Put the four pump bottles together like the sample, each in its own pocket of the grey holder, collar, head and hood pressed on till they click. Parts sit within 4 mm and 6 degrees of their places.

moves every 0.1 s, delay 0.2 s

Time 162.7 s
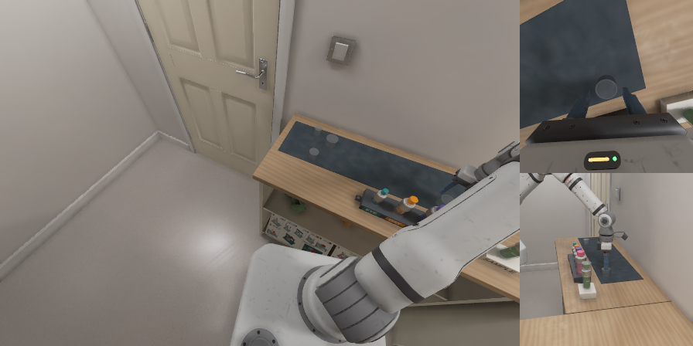C556 R668667333500600500572500431060e607549295

R499515500
R500510500500500500474
R500505500
R500502500
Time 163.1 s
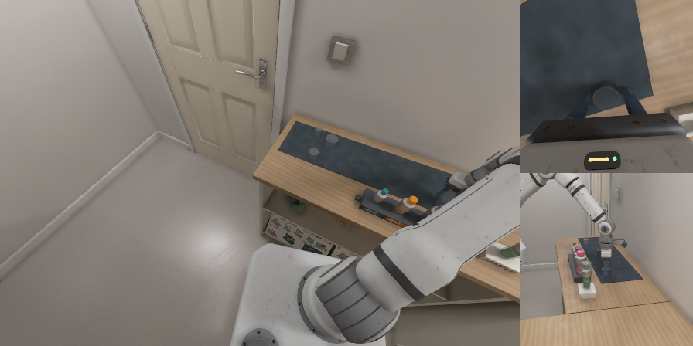C556 R668676333500600500572500431060e610554297

R500501500
hold
hold
hold
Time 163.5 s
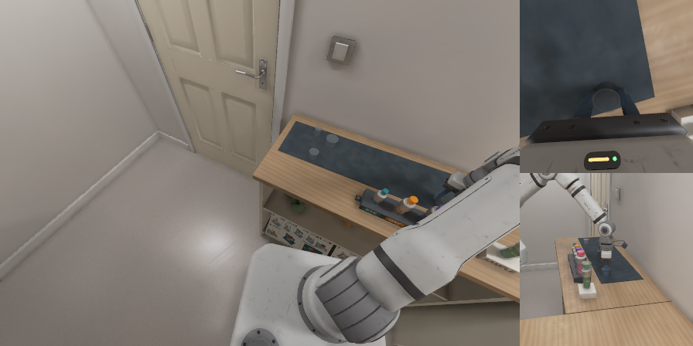C556 R668677333500600500572500431045e611555297

hold
R499492499
R498483498
R493472496500501500500
R488465492500503500500
R481460488500505500500
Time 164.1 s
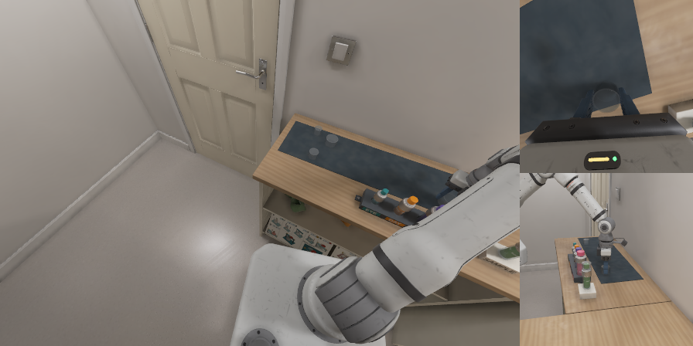C556 R668672333500600500572500431044e610553296

R475458483500506500500
R470458481499507500500
R468459479499508500500
R467462479500508501500
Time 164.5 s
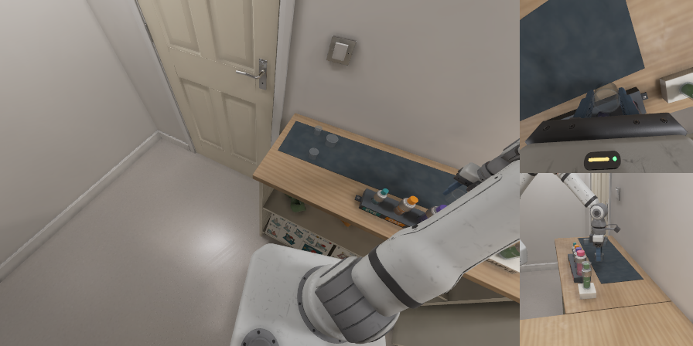C556 R659655327500600501567500426044e600540290

R467465478500508501500
R468473479500508501500
R471484481499507501500
R481499487499505500500
